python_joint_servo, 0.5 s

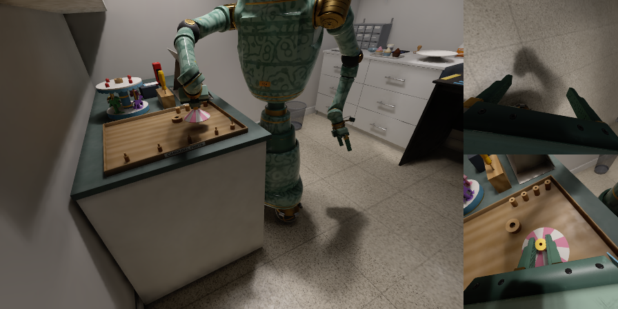R joints 92 5 -118 54 -130 141 127, 471 -173 911, -49 -51 -71, -71 70 -1, 20. L joints -47 15 -13 67 -53 -38 31, -123 392 543, 8 46 -89, 84 45 31, 110. Torso joints 338. Base. Camera 1104 468 1233, -67 -49 -55, -56 83 -6
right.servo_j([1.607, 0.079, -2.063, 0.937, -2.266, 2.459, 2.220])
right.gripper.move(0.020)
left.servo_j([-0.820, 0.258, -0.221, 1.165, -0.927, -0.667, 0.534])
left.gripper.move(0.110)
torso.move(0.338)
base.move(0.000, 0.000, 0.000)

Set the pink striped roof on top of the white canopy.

right.servo_j([1.947, 0.210, -2.154, 1.230, -2.206, 2.585, 2.055])
right.gripper.move(0.000)
left.servo_j([-0.820, 0.257, -0.221, 1.166, -0.926, -0.668, 0.533])
base.move(0.000, 0.000, -0.001)
